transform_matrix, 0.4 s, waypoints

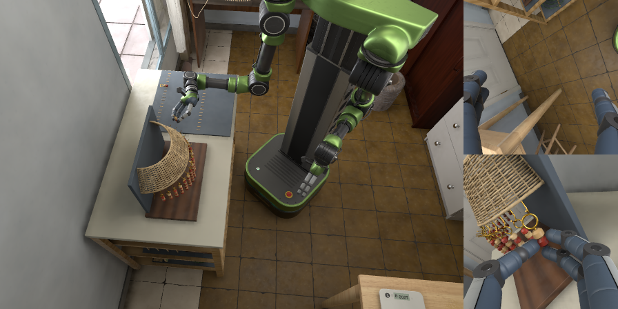R 522 -370 160, 93 32 -20, 20 -86 -47, 4, tips 0 -10 144, 12 15 147, -12 8 145. L 300 252 22, 52 7 -85, -84 -11 -53, 126, tips 0 75 145, 12 -74 147, -12 -74 146. Base. Camera 974 427 1340, -36 -35 -86, -70 71 0
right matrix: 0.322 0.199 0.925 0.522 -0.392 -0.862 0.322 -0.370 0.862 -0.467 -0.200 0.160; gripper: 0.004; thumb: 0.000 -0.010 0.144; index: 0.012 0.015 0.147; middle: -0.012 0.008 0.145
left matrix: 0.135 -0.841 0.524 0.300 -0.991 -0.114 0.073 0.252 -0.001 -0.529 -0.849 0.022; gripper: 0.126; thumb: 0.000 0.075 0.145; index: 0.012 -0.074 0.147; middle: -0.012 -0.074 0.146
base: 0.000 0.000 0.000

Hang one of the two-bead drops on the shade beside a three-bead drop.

right matrix: 0.246 0.307 0.919 0.535 -0.360 -0.852 0.381 -0.363 0.900 -0.424 -0.099 0.166; gripper: 0.000; thumb: 0.000 -0.007 0.143; index: 0.012 0.010 0.146
left matrix: 0.135 -0.841 0.524 0.299 -0.991 -0.114 0.073 0.252 -0.002 -0.529 -0.849 0.021; middle: -0.012 -0.074 0.147
base: 0.000 0.000 0.001
